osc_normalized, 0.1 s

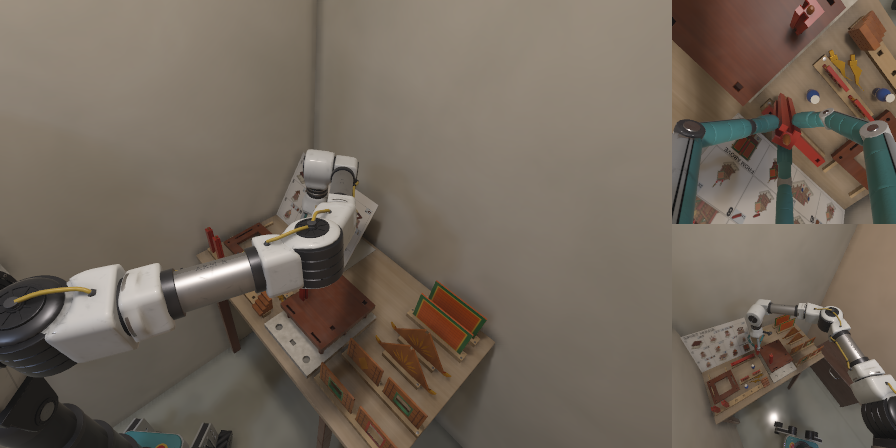R 543 -533 241, 1 2 -100, 47 88 2, 17, tips 0 -12 199, 14 8 200, -14 9 199. Base. Camera -194 -585 1037, 72 -1 -69, 5 -100 7

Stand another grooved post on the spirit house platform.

[-0.014, -0.112, -0.026, -0.003, 0.002, -0.116, 0.98, 0.000, 0.000, 0.000, 0.000, 0.000, 0.000, 0.000, 0.000, 0.000, 0.000, 0.000, 0.000]
